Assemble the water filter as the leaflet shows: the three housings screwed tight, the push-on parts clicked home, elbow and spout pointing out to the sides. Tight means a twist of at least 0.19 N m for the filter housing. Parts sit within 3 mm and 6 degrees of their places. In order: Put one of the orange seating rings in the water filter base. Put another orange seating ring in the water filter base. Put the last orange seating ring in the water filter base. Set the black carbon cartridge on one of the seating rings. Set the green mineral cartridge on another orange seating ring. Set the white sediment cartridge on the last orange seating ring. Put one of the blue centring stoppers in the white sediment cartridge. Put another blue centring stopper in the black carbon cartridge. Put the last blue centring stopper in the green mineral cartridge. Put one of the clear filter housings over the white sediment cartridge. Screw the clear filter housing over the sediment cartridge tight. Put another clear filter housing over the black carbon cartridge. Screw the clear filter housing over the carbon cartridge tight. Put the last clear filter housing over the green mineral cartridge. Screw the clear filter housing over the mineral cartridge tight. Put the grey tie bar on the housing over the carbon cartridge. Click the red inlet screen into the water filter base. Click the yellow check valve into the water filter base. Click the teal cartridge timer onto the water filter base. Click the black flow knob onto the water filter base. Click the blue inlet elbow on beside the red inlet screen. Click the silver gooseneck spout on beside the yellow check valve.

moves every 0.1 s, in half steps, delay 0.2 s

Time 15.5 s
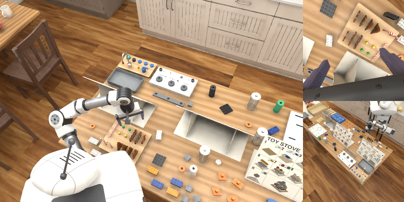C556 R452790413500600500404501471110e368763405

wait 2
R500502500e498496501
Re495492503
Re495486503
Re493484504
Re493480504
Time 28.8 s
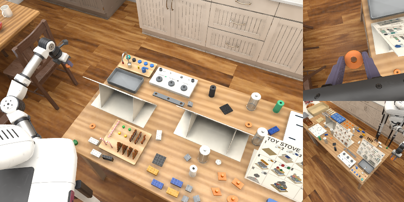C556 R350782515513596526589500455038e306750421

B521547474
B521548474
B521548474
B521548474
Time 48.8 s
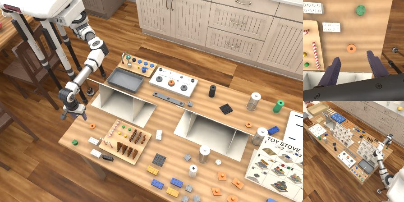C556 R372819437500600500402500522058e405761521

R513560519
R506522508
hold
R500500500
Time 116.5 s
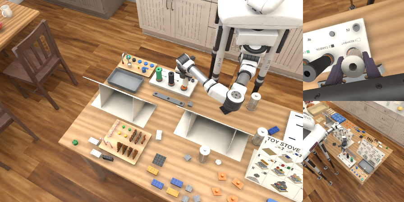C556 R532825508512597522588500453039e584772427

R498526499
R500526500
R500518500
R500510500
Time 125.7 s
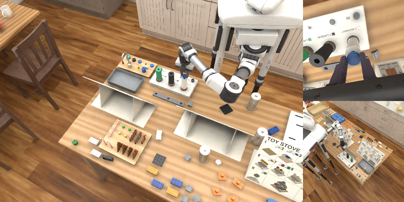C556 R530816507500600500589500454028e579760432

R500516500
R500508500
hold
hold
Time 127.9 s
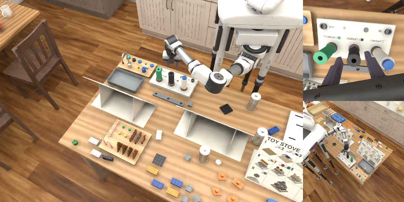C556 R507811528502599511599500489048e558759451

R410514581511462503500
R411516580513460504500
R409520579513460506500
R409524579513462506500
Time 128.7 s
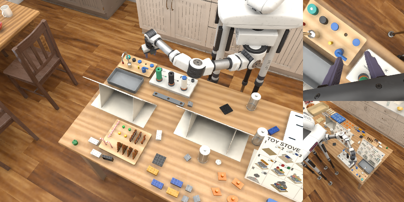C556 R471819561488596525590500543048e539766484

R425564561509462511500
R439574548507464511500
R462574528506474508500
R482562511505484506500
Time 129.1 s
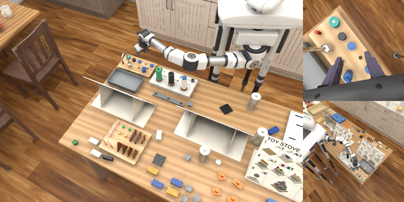C556 R456828574478594527577500564048e536772497

R494536500
hold
hold
hold
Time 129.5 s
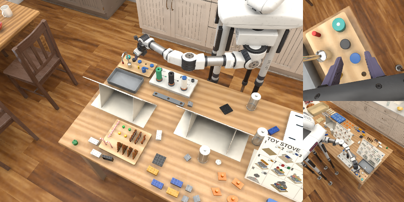C556 R451840577471592526568500574048e535778502

R501516498
R500530500501500498500
R500542500
R502540501
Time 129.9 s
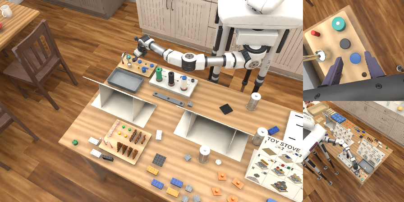C556 R451843577471592527568500574048e535780502

R501534498
R500524500
R500514500
hold
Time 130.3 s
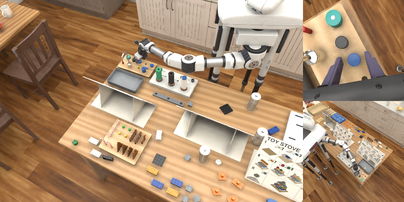C556 R451849577472592527568500574048e535783503

hold
R500500500500500500460
R500500500500500500460
R500500500500500500460
hold
R498500499500500500460
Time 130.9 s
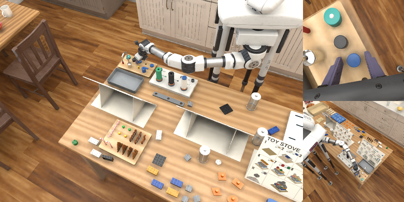C556 R451851577472592527568500574046e535784503

R498500499500500500469
R500500500
hold
hold
hold
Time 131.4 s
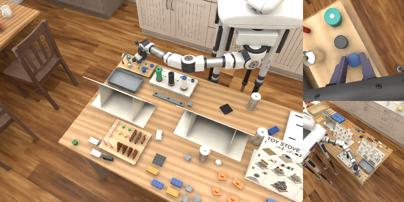C556 R451851577472592527568500574028e535784503

R500478500
R502456499500504500500
R514430488500518500500
R528420475500532500500
R544416459500542500500
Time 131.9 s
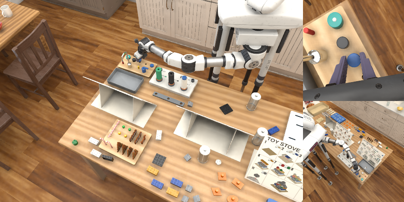C556 R452843576473592528571500570028e535780500

R558424447501544498500
R565432436501546498500
R570440434501546498500
R573448430499546498500
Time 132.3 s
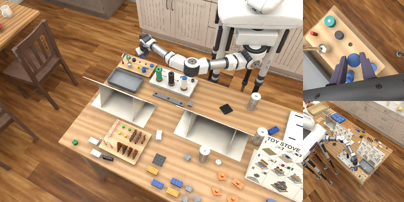C556 R463827566482592535589500546028e539773483

R575452427499544498500
R578456423501546498500
R578460421501546498500
R580466422501546498500
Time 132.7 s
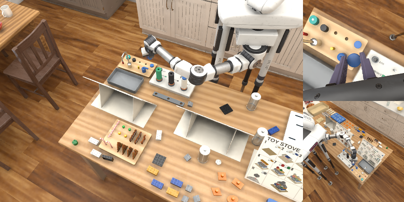C556 R478816551493592539599500516028e546770466

R580470422499546498500
R581476418499546498500
R581480418501544498500
R579492418501544498500
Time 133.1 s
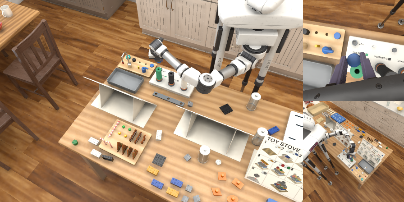C556 R492810537504592539599500488028e552770454

R575506425501542498500
R554524447501532498500
R530536471498520499500
R510530488498510499500
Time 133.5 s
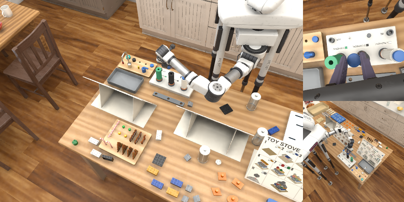C556 R509810520516592536591501458028e564774440

hold
hold
hold
R500508500
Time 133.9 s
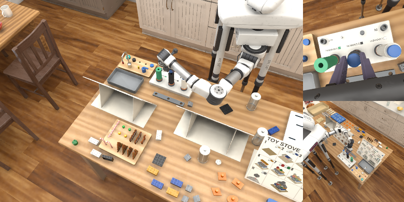C556 R510814519518592534589500454028e565776439

R500516500
R500522500
R500522500
R500520500
R500516500
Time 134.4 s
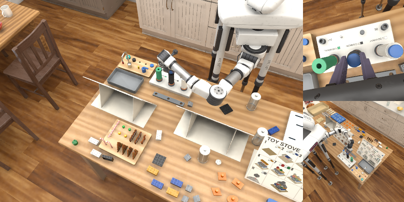C556 R510817519518592534589500454028e565778439

R500510500
hold
hold
R500504500500500500517
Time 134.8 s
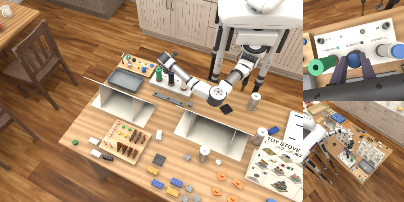C556 R510820519517592535589501454028e565779439

hold
hold
hold
hold
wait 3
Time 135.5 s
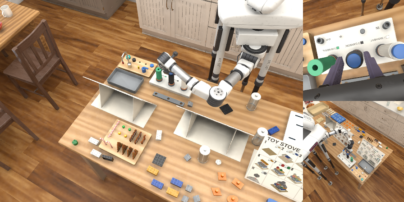C556 R510820519518592535589501454045e565779439

R498480501498500499503
R493462508496500501500
R475458534493500504500
R457470560488500507500
R443488579485500508500
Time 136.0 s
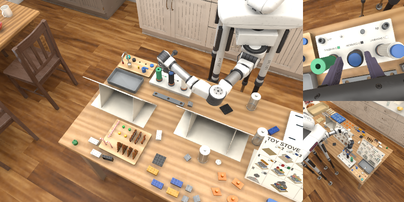C556 R509815520517593533589500454048e562775442

R439504584485500508500
R437518583484500510500
R437526583484500510500
R440536582484500510500
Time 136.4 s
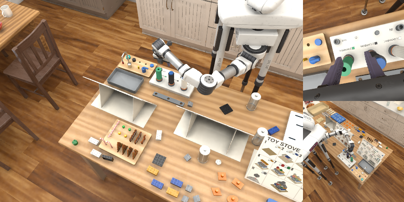C556 R497814536513596523589499454048e549769460

R440542580484500510500
R441550576484500510500
R445558571484500510500
R453570559484500510500
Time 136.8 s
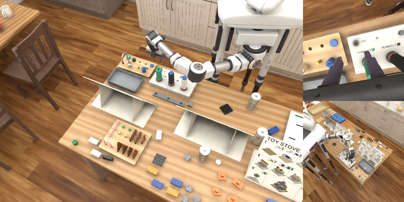C556 R486820551508599513589499454048e541768476

R463578545486500510500
R478572525489500507500
R489558507494500505500
R498534499
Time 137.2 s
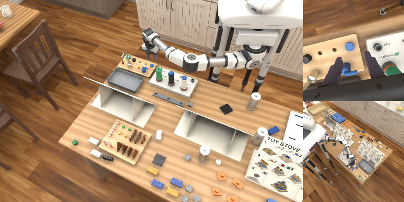C556 R476835564501600501589500453048e536774498

R500514500
hold
hold
R500514500
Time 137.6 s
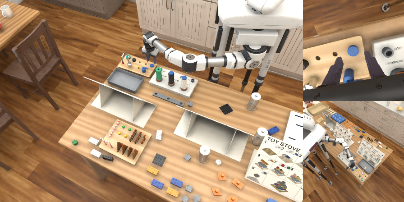C556 R475841565500600500589500454048e536776498

R500530500
R499540502
R499540502
R500532500
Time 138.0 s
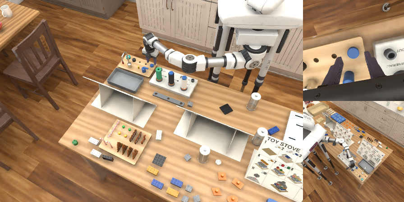C556 R475845565500600500589500454048e536777498

R500524500
R500512500
hold
hold
